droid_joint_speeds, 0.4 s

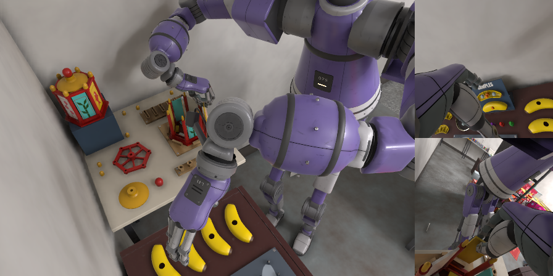R joints -22 71 24 117 111 -98 -111, 187 -338 941, -9 11 -99, -62 77 14, 2, tips 15 38 125, 24 55 126, 7 55 125, -10 41 64. L joints 110 16 -84 80 -123 81 -115, 604 -7 1113, 0 0 -100, -100 0 0, 96, tips 15 12 123, 21 -106 124, 4 -106 125, -13 -107 122. Torso joints 489. Base. Camera 756 197 1632, -48 -46 -75, -61 79 -8

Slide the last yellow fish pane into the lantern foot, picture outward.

[0.01, 0.00, -0.01, -0.02, 0.00, 0.00, -0.02, 1.00, 0.000, 0.000, 0.000, 0.000, 0.000, 0.000, 0.000, 0.000, 0.000, 0.000, 0.000, 0.000, 0.00, 0.00, 0.00, 0.00, 0.00, 0.00, 0.00, 0.00, 0.000, 0.000, 0.000, 0.000, 0.000, 0.000, 0.000, 0.000, 0.000, 0.000, 0.000, 0.000, 0.000, 0.000, 0.000, 0.000]
